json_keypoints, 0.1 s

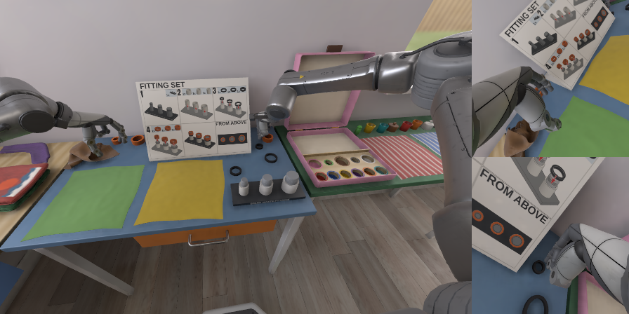R 726 -200 815, 2 0 -100, 100 0 2, 0, tips 22 48 87, 18 52 135, 7 47 80, -11 43 72. L 652 341 883, 0 0 -100, -87 50 0, 67, tips 12 -10 134, 26 -93 136, 7 -93 135, -11 -44 71. Base. Head -8 42. Camera 138 -11 1249, 73 -10 -67, -14 -99 0
{"right": {"points": [723.3, -199.3, 935.0, 716.1, -199.7, 814.8, 736.0, -199.7, 815.3], "thumb": [22.5, 47.8, 87.2], "index": [18.5, 52.1, 134.7], "middle": [6.7, 47.2, 80.2], "ring": [-11.0, 43.1, 71.5]}, "left": {"points": [652.1, 341.6, 1002.9, 614.4, 363.1, 882.9, 689.6, 319.6, 882.9], "thumb": [11.9, -9.7, 133.9], "index": [25.6, -92.8, 135.8], "middle": [6.7, -92.7, 135.1], "ring": [-11.1, -43.6, 70.8]}, "base": [0.0, 0.0, 0.000], "head": [-0.139, 0.731]}

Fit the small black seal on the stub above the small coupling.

{"right": {"points": [723.5, -199.0, 934.8, 708.1, -199.4, 814.4, 744.2, -199.5, 815.2], "thumb": [15.4, 27.3, 125.9], "index": [19.4, 89.1, 138.8], "middle": [5.2, 61.1, 114.6], "ring": [-10.6, 42.8, 71.8]}, "left": {"points": [652.3, 341.5, 1002.8, 614.6, 363.0, 882.7, 689.8, 319.5, 882.8], "thumb": [11.3, -9.5, 133.9], "index": [25.6, -93.0, 135.8], "middle": [6.6, -92.8, 135.2], "ring": [-11.2, -44.3, 70.1]}, "base": [0.1, 0.0, 0.000], "head": [-0.136, 0.730]}
